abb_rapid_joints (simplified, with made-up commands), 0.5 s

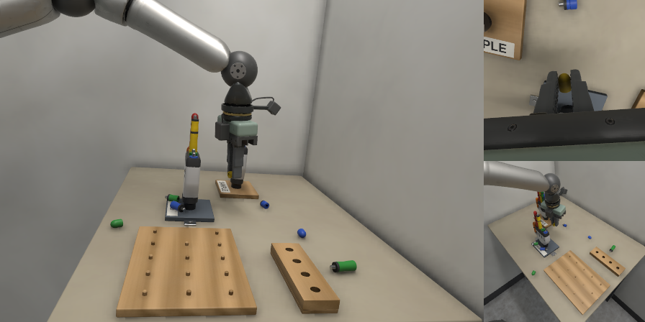R joints -27 56 -36 68 -142 -63 -30, 700 111 90, 6 7 -100, 32 -95 -5, 14. Torso joints 498. Base. Camera 577 -678 281, 17 96 -20, 98 -15 10
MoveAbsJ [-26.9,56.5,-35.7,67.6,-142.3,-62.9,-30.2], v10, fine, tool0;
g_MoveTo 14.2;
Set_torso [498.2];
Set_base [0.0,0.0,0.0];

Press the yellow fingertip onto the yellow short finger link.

MoveAbsJ [-16.2,37.7,-24.0,82.8,-129.4,-58.9,-62.2], v300, fine, tool0;
g_MoveTo 0.0;
Set_base [0.0,-0.2,0.0];
